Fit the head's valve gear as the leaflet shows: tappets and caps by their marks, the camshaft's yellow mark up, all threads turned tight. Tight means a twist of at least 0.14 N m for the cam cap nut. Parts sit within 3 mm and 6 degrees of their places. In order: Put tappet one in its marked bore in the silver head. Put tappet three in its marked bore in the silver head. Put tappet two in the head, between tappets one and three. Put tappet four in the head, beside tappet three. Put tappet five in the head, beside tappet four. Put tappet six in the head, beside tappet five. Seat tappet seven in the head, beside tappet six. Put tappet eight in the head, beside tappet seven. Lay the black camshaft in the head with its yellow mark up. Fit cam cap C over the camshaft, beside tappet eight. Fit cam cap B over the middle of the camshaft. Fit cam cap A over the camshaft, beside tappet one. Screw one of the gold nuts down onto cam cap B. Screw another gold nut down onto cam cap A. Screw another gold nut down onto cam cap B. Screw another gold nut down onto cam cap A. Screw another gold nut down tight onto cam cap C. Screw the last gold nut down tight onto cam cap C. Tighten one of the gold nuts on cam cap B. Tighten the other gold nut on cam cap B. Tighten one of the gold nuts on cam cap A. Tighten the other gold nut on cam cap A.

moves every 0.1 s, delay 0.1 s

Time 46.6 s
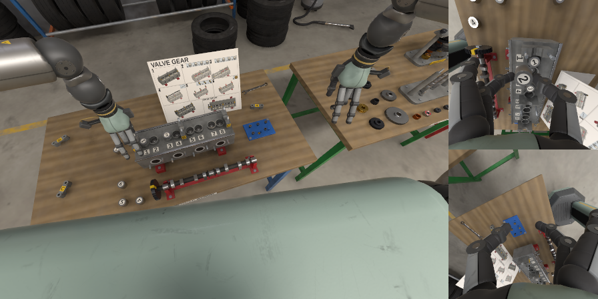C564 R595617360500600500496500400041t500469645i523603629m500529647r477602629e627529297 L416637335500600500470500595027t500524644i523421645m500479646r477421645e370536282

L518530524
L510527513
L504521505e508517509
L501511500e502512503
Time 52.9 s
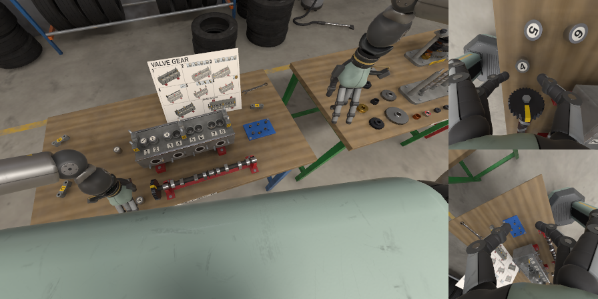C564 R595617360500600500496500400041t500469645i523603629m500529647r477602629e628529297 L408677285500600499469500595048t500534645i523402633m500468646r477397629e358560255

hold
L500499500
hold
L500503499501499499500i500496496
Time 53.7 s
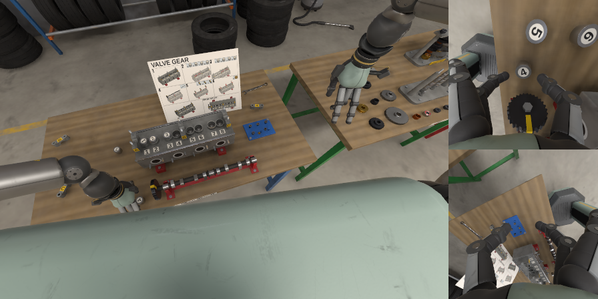C564 R595617360500600500496500400041t500469645i523603629m500529647r477602629e628529297 L408683285500600500469500595048t500534645i523403634m500468646r477397629e358562255

L500513499i500496497
L500510499
hold
Li500496496
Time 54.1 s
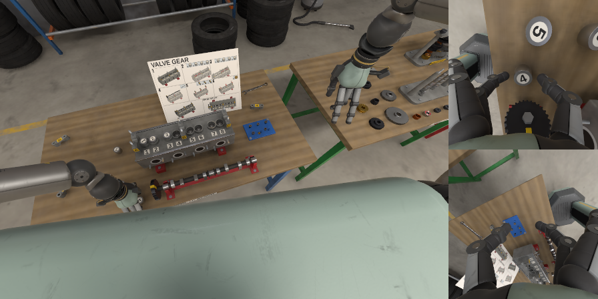C564 R595617360500600500496500400041t500469645i523602629m500529647r477602629e628529297 L408689285500600500469500595048t500534645i523401632m500468646r477397629e359565257

Lt500498500m500501500
Lt500495500m500505500
Lt500492500m500508500
Lt500489500m500511500
Lt500498500m500502500
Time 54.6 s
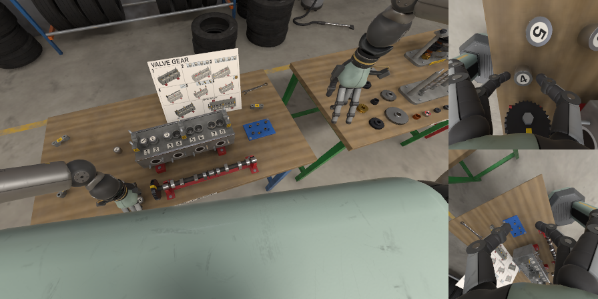C564 R595617360500600500496500400041t500469645i523603629m500529647r477602629e628529297 L408688285500600500469500595041t500531645i523401633m500471646r477397629e359565257

Lt500495499i500497498m500507499r500502501
Lt500498500i500496496m500501500r500500499
Lt500495500m500504500r500499499
Lt500498500i500498498r500498499
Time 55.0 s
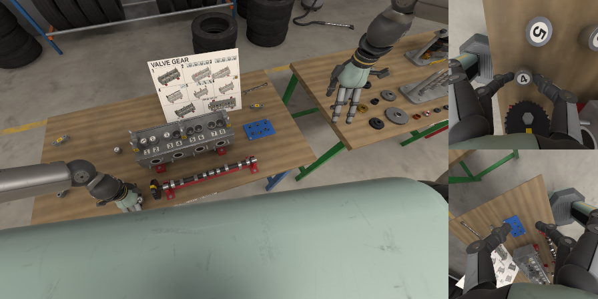C564 R595617360500600500496500400041t500469645i523602629m500529647r477602629e628529297 L408688285500600500469500595030t500525645i523400632m500477646r477399631e359565257

Lt500495498i500502502m500509497r500502502
Lt500491497i500506505m500515495r500506505
Lm500516495r500508507
Lt500490497i500506505m500516495r500507505
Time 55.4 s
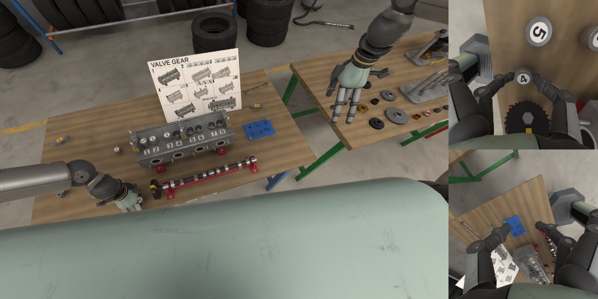C564 R595617360500600500496500400041t500469645i523602629m500529647r477602629e628529297 L408688285500600500469500595028t500524645i523400631m500478646r477401633e359565257

Lt500489497i500506505r500505504
Li500507505r500504503
Li500507505r500505503
Lr500503502
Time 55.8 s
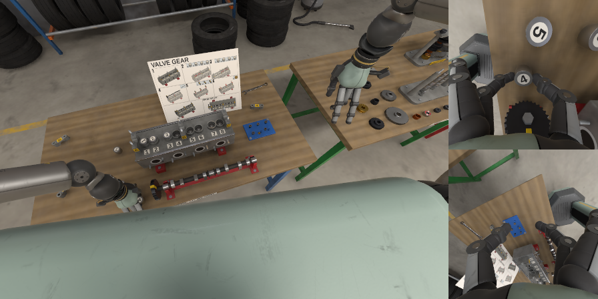C564 R595617360500600500496500400041t500469645i523603629m500529647r477602629e628529297 L408688285500600500469500595027t500524645i523407637m500479646r477409638e359565257

L500498499i500505503
L501489500t500490497i500503502r500503501
L502478503
L505466509i500502501
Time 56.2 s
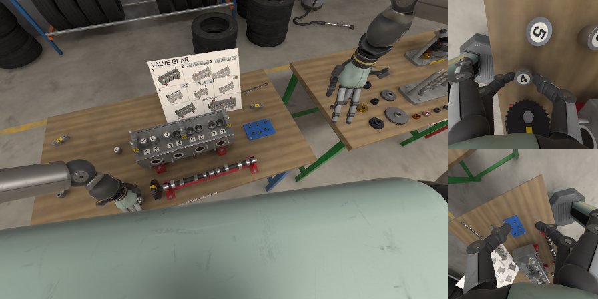C564 R595617360500600500496500400041t500469645i523603629m500529647r477602629e628529297 L408687285500600500469500595027t500523645i523413641m500479646r477412641e359565256

L508459515i500501500r500505502
L511455520r500506503e502483514
L513456523499501500500i500502501r500506503
L516462529i500504502r500504502
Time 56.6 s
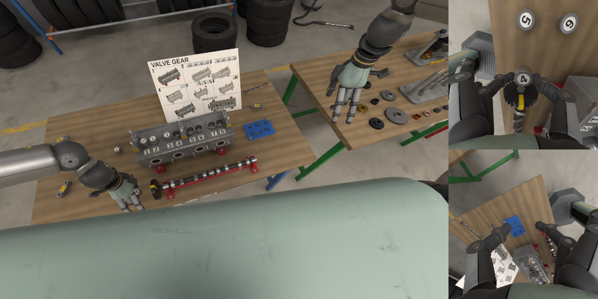C564 R595617360500600500496500400041t500469645i523602629m500529647r477602629e628529297 L412670291501600501469500595027t500524645i523415642m500479646r477418643e358558258

L519470534
L522479539
L524484543i500503501
L525487543e525493543
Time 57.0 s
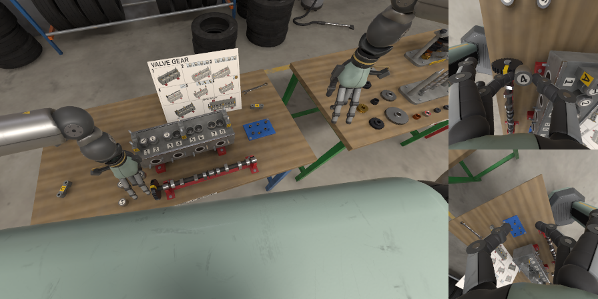C564 R595617360500600500496500400041t500469645i523603629m500529647r477602629e628529297 L420657306501600500469500595027t500524645i523419644m500479646r477422645e363554271

L525487543e528493541
L524487544i500502501e529494538
L524487544e530495535
L525487543e532491534
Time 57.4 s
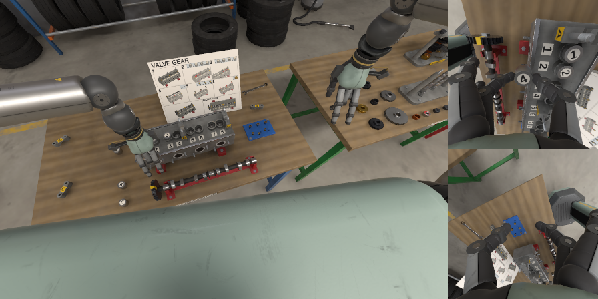C564 R595618360500600500496500400041t500469645i523602629m500529647r477602629e628529297 L430652325501600499469501595027t500524645i523421645m500479646r477422645e374552288

Re498501502 L524488542501501500500e535484533
L522492540e534487529
L520497537
L512509522
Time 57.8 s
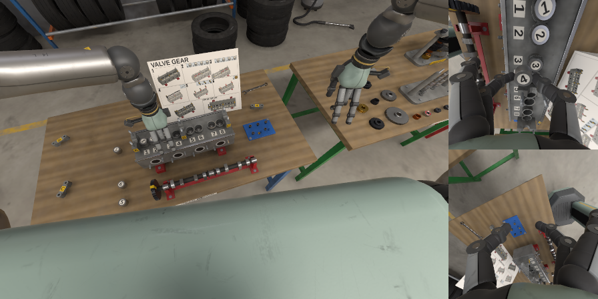C564 R595618360500600500496500400041t500469645i523603629m500529647r477602629e627529297 L442647346501600500470500595027t500524645i523422645m500479646r477422645e392546304

L505515508
L500511501
hold
hold
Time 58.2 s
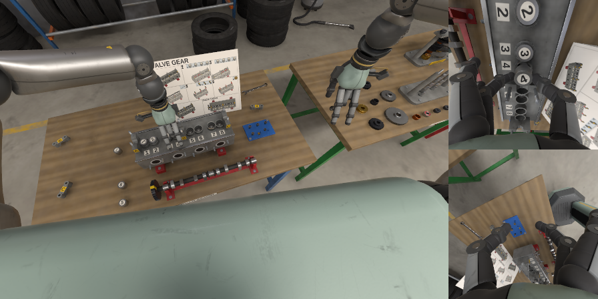C564 R595618360500600500496500400041t500469645i523602629m500529647r477602629e627529296 L444652351501600500470500595027t500524645i523423645m500479646r477422645e394549306

hold
L500499499
L501500500
L502502500
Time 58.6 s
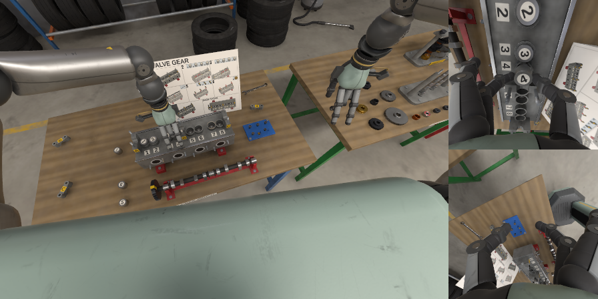C564 R595618360500600500496500400041t500469645i523603629m500529647r477602629e628529297 L444652351501600500470500595027t500524645i523423645m500479646r477422645e394549306

L502503499
L502503499
L501503500
L499504499
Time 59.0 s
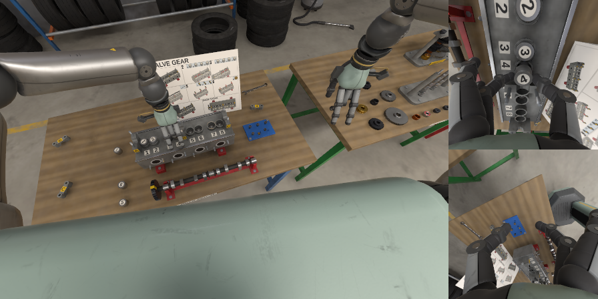C564 R595618360500600500496500400041t500469645i523603629m500529647r477602629e628529297 L446654351501600500470500595027t500523645i523423645m500479646r477422645e396551307

L499504499
L499504499
L499504499
L499504498
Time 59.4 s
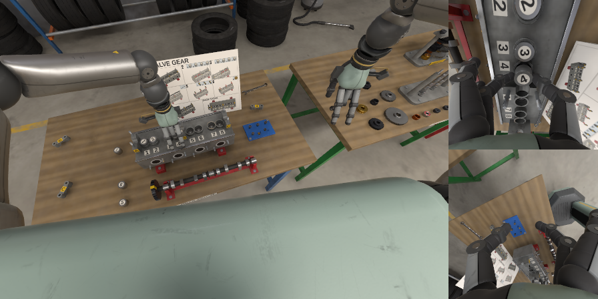C564 R595618360500600500496500400041t500469645i523602629m500529647r477602629e628529297 L446656351501600500470500595027t500524645i523423645m500479646r477422645e396552307

L500504498
L500504499
L499505499
L499504498t500492498m500512496
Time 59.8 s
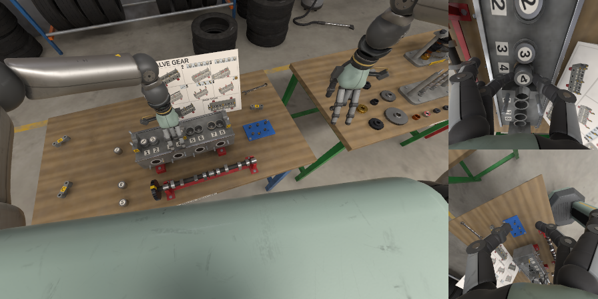C564 R595618360500600500496500400041t500469645i523602629m500529647r477602629e628529297 L446658351501600500470500595027t500524645i523423645m500479646r477422645e397553307

L499502498t500497499m500504499
Lt500501500m500499500
hold
L500499499t500501500m500499500
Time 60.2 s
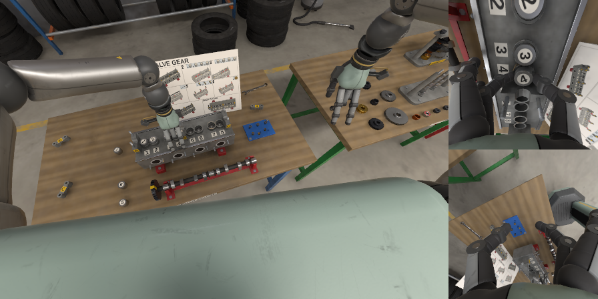C564 R595618360500600500496500400041t500469645i523602629m500529647r477602629e628529296 L446659351501600500470500595029t500524645i523423645m500478646r477422645e397554307

Lt500501500
Lt500503500m500497500
Lt500506500i500492496m500495500r500492496
Li500486492m500495500r500485491
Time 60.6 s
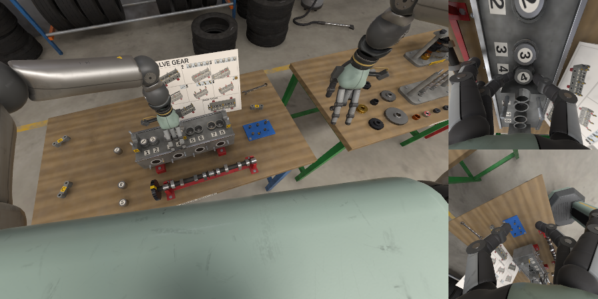C564 R595618360500600500496500400041t500469645i523603629m500529647r477602629e628529297 L446659351501600500470500595032t500526645i523423645m500476647r477422645e397554307

Lt500503500i500486492r500481488
Li500487491r500485490
Li500488492r500489492
Li500490493r500494495
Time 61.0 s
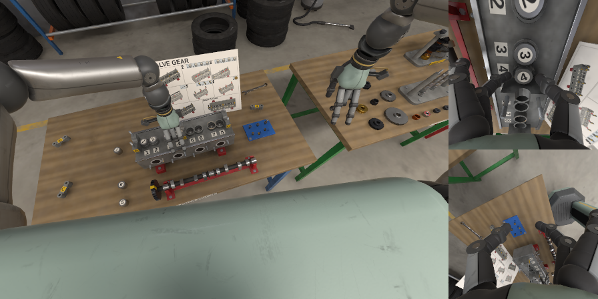C564 R595618360500600500496500400041t500469645i523602629m500529647r477602629e627529297 L446659351501600500470500595041t500530645i523408637m500472647r477405635e397554307

Li500493495r500496497
hold
hold
L498489498i500499499
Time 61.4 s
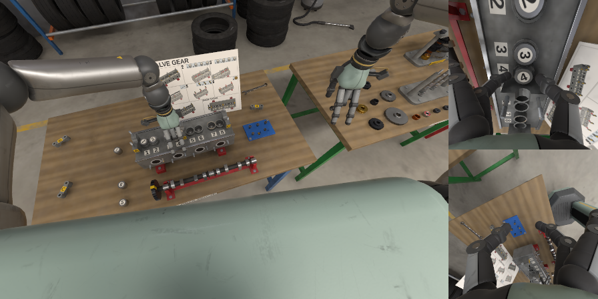C564 R595618360500600500496500400041t500469645i523603629m500529647r477602629e627529297 L446659351501600500470500595041t500530645i523399631m500471647r477397629e397554307

L497477496i500498498
L492467490
Re497500503 L485465481t500502500m500498500e483475489
L476474471499503501500t500504500m500496500e474476482
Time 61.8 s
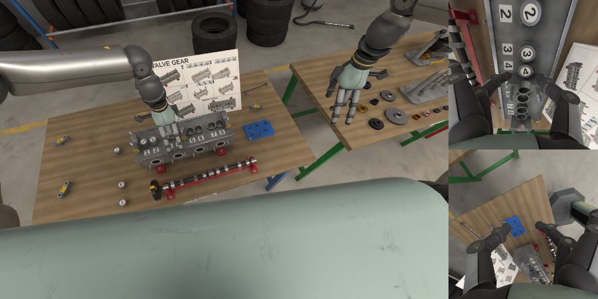C564 R595618360500600500496500400041t500469645i523603629m500529647r477602629e627529296 L444649349501600500470500595041t500531645i523399631m500471647r477398629e393549305

L469487463499506501500
L467498460500506500500
L466504459500506500500
L467507460499506500500
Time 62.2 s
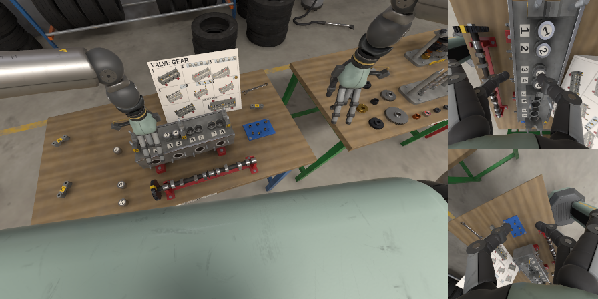C564 R595617360500600500496500400041t500469645i523603629m500529647r477602629e627529297 L431644333500600500477500597048t500534645i523399631m500468647r477398629e380542294

L467509459499505500500
L468512460500505500500
L469515461500505500500
L470520462500505500500e480508462
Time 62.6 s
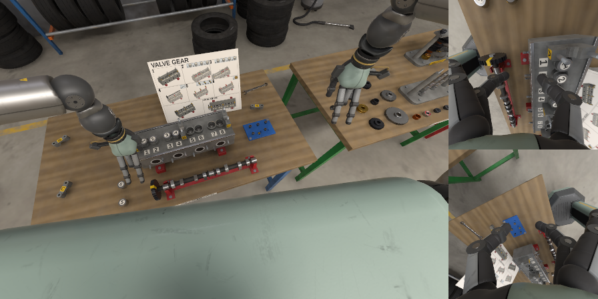C564 R595617360500600500496500400041t500469645i523602629m500529647r477602629e628529297 L417649316500600500486500599048t500534645i523399631m500468647r477398629e366545278

L471524463500504500500
L472527465500504500500
L473529466500504500500
L473530466500504500500e491515463
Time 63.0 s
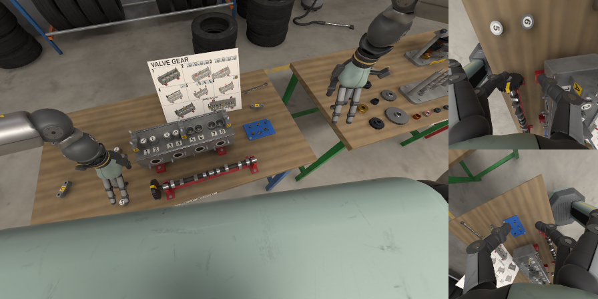C564 R595617360500600500496500400041t500469645i523603629m500529647r477602629e628529297 L405659301500600500492500600049t500534645i523399631m500468647r477398629e358549261

L474529468500504500500
L476528469500504500500
L478526472500504500500
L484521479
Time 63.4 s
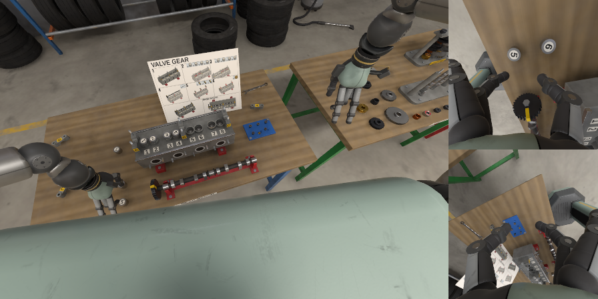C564 R595617360500600500496500400041t500469645i523603629m500529647r477602629e628529297 L394672287500600500498500600049t500534645i523399631m500468647r477398629e355554245

L490515487500501500500
L495508493
hold
hold
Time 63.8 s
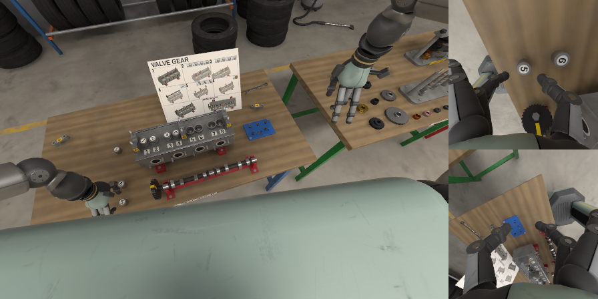C564 R595617360500600500496500400041t500469645i523602629m500529647r477602629e628529297 L390678282500600499500501600049t500534645i523399631m500468647r477398629e355555240

L501499500
L501501500
L501507500501500500500
L502514500
L502516500
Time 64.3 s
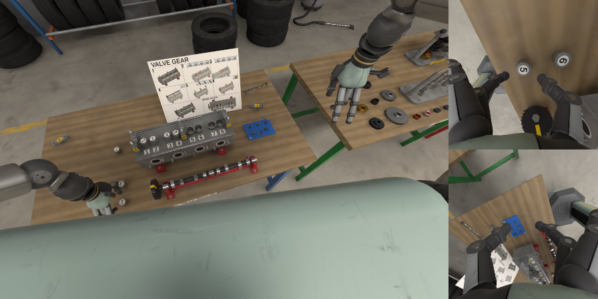C564 R595617360500600500496500400041t500469645i523602629m500529647r477602629e628529297 L390680283500600500500500600049t500534645i523399631m500468647r477398629e355556241

L502516500e501508508
L500515499e502510505
L500513498
L500507499
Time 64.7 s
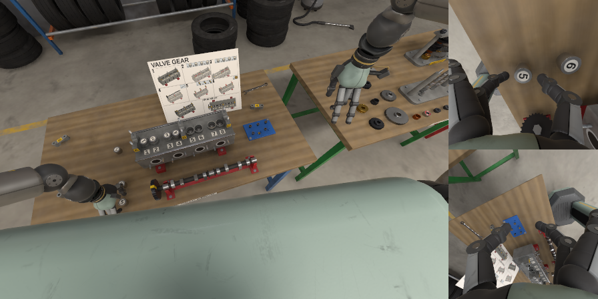C564 R595617360500600500496500400041t500469645i523602629m500529647r477602629e628529297 L391688283500600500500500600049t500534645i523399631m500468647r477398629e356560245

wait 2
Lt500498500i500498498m500502500
Lt500495500m500505500
Lt500491500m500509500
Lt500489500m500511500
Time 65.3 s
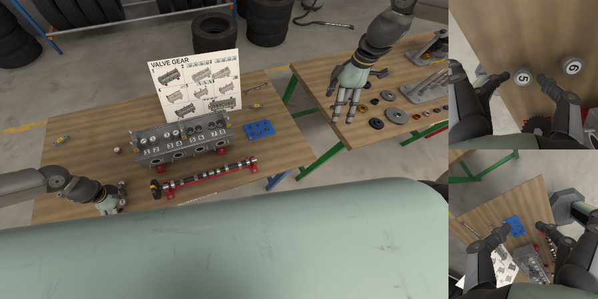C564 R595617360500600500496500400041t500469645i523603629m500529647r477602629e628529297 L391689283500600500500500600044t500532645i523400631m500470647r477398629e356561246

Lt500498500m500503500
Lt500494499i500499499m500508498r500502501
Lt500498499i500498498m500503499r500500499
Lt500494499i500499499m500509498r500501501
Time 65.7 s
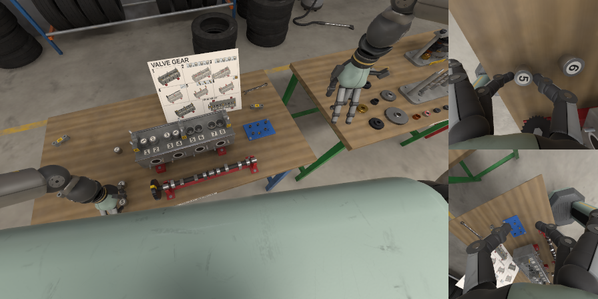C564 R595617360500600500496500400041t500469645i523603629m500529647r477602629e628529297 L391689283500600500500500600030t500526645i523400632m500478646r477399631e356561246

Lt500490497i500502502m500514496r500505504
Lt500489497i500505504m500516495
Lt500489497i500507505m500516495r500506505
Li500507505r500506505
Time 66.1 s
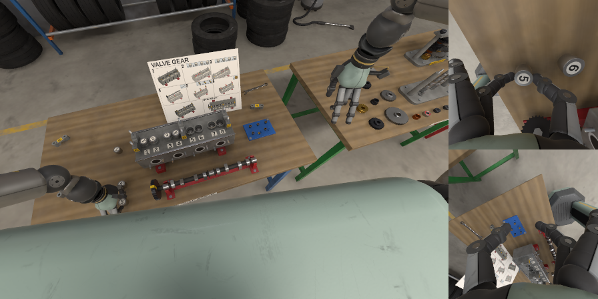C564 R595617360500600500496500400041t500469645i523603629m500529647r477602629e628529297 L391689283500600500500500600027t500524645i523404635m500479646r477403634e356561246

Li500506504r500507505
Li500507504
Li500506504r500506504
Li500506503r500507504
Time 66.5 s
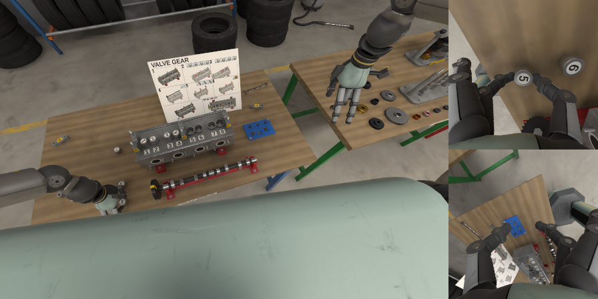C564 R595617360500600500496500400041t500469645i523602629m500529647r477602629e628529297 L391689283500600500500500600027t500524645i523412640m500479646r477410639e356561246

Li500505503
hold
L501499500i500504502r500504502
hold
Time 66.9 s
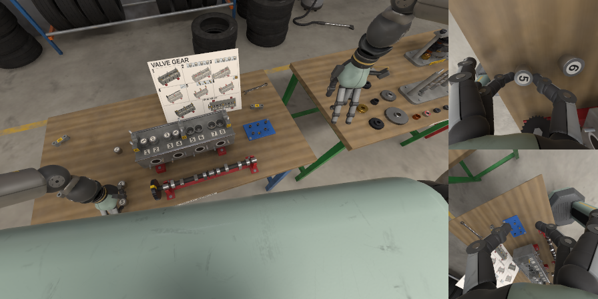C564 R595617360500600500496500400041t500469645i523602629m500529647r477602629e628529297 L391689283500600500500500600027t500524645i523417643m500479646r477416643e356561246

Li500501500r500504502
Li500501500
Li500502500
L501494500
L502484501
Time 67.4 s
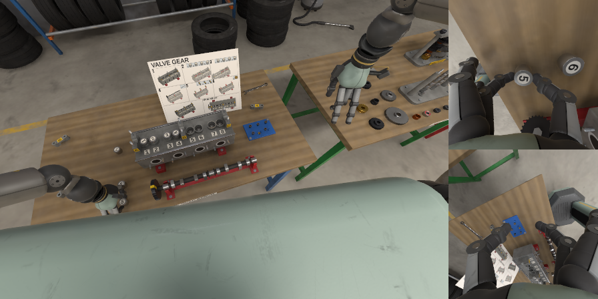C564 R595617360500600500496500400041t500469645i523603629m500529647r477602629e628529297 L391689283500600500500500600027t500524645i523421644m500479646r477420644e356561246

L508475507
L517469516500498500500
L524468524500497500500
L528469528500496500500
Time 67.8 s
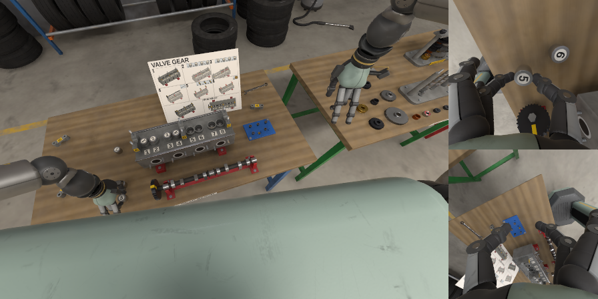C564 R595617360500600500496500400041t500469645i523603629m500529647r477602629e628529297 L395679287500600500499500600027t500524645i523422644m500479646r477420645e356558246

L530469530500496500500
L530470530500497500500
L531471530500497500500e513494541
L531473530500497500500e516491543
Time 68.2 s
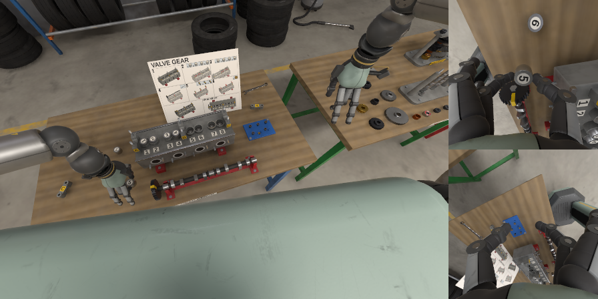C564 R595617360500600500496500400041t500469645i523602629m500529647r477602629e627529297 L407666300500600501493499600027t500524645i523422644m500479646r477420645e358557258

L531474531500496500500
L531475532500495500500
L533476532500495500500
L533477532500496500500e527485541
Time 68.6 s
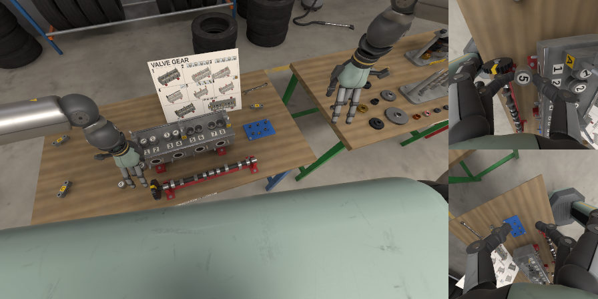C564 R595617360500600500496500400041t500469645i523603629m500529647r477602629e628529297 L421654314500600501487499599027t500524645i523422644m500479646r477420645e366553276

L533477532500496500500e529479540
L532476532500496500500e533475537
L532476532500496500500e533475533
L532476533500496499500e536474530
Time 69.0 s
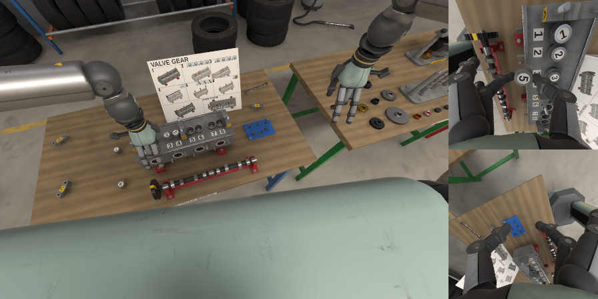C564 R595617360500600500496500400041t500469645i523602629m500529647r477602629e627529297 L435644328500600500481500598027t500524645i523422644m500479646r477420645e378545292

L532479533500496500500e539476528
L533482534500496500500
L534491534501496500500
L533502533501496500500
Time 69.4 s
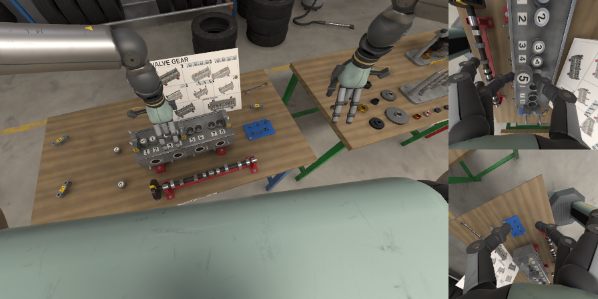C564 R595617360500600500496500400041t500469645i523602629m500529647r477602629e627529297 L449635344500600500475500597027t500524645i523422644m500479646r477420645e394535305

L527516527500497500500
L517531517500498499500
L507536508501499499500
L501529502
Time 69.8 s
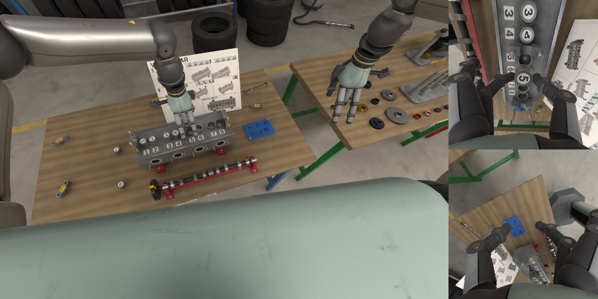C564 R595617360500600500496500400041t500469645i523602629m500529647r477602629e627528296 L461642356500600499470501595027t500524645i523422644m500479646r477420645e408541313

L499517499
L498507497
L499500498
hold
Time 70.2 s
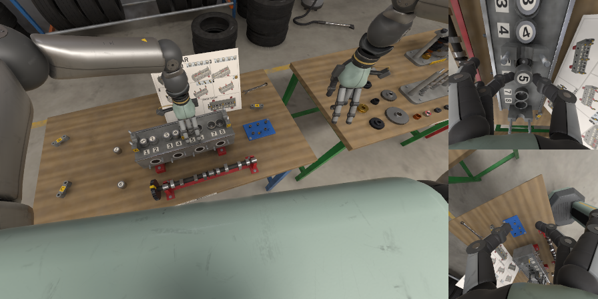C564 R595617360500600500496500400041t500469645i523603629m500529647r477602629e627529296 L462651357500600501470500595027t500524645i523422644m500479646r477420645e411546314

L499499499
hold
hold
L497499498
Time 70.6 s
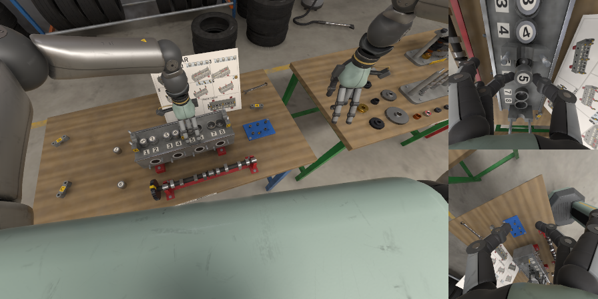C564 R595617360500600500496500400041t500469645i523602629m500529647r477602629e627529296 L462651357500600501470500595027t500524645i523422644m500479646r477420645e410546314

hold
hold
hold
L499500499
L498502499
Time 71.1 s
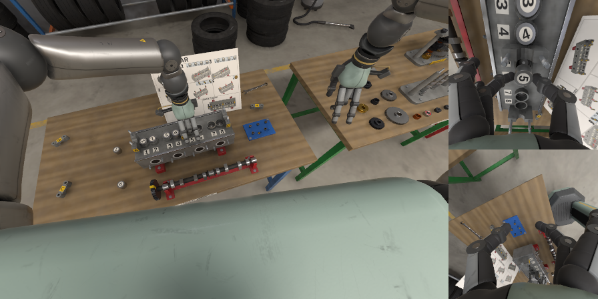C564 R595617360500600500496500400041t500469645i523602629m500529647r477602629e627529296 L461651356500600501470500595027t500524645i523422644m500479646r477420645e410546314

L498504498
L498504498
L498504498
L498504498
